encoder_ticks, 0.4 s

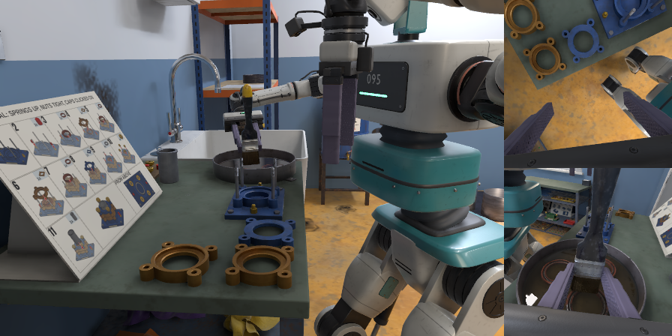R joints 110 106 -119 93 -31 88 -98, 309 -390 72, 13 89 -43, 99 -16 -4, 50. L joints 121 46 -87 122 122 -99 39, 319 163 187, 1 0 -100, -65 -76 -1, 128. Torso joints 304. Base. Camera 648 726 331, -28 -92 -27, -95 30 -2
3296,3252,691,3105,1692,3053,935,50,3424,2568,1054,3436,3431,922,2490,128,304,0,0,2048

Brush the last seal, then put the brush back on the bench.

3297,3209,671,3067,1719,3029,873,40,3424,2568,1054,3436,3430,921,2490,128,304,0,0,2048
